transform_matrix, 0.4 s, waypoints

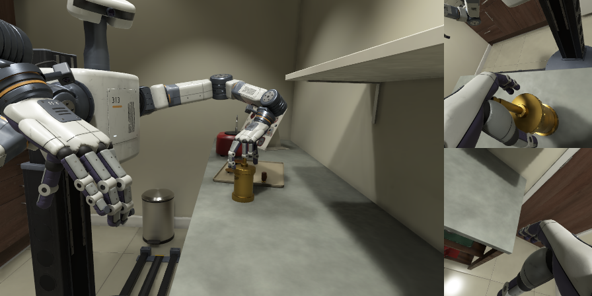R 343 -469 1000, 0 0 -100, 100 0 0, 96, tips 15 -12 123, 21 106 124, 4 106 125, -13 107 122, -28 104 102. L 483 129 925, -1 1 -100, 67 74 0, 87, tips 16 4 124, 24 -98 125, 6 -98 125, -10 -40 66, -21 -39 60. Base. Camera 582 -774 1147, -19 96 -19, 98 20 3
right matrix: 0.000 1.000 0.000 0.343 1.000 0.000 0.001 -0.469 0.001 0.000 -1.000 1.000; gripper: 0.096; thumb: 0.015 -0.012 0.123; index: 0.021 0.106 0.124; middle: 0.004 0.106 0.125; ring: -0.013 0.107 0.122; little: -0.028 0.104 0.102
left matrix: -0.742 0.670 -0.005 0.483 0.670 0.742 0.007 0.129 0.009 0.002 -1.000 0.925; gripper: 0.087; thumb: 0.016 0.004 0.124; index: 0.024 -0.098 0.125; middle: 0.006 -0.098 0.125; ring: -0.010 -0.040 0.066; little: -0.021 -0.039 0.060
base: 0.000 0.000 0.000

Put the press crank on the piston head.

right matrix: 0.000 1.000 -0.001 0.343 1.000 0.000 0.000 -0.469 0.000 -0.001 -1.000 1.000
left matrix: -1.000 -0.030 0.003 0.483 -0.030 1.000 0.004 0.129 -0.003 0.004 -1.000 0.933; thumb: 0.015 0.004 0.124; index: 0.023 -0.098 0.125
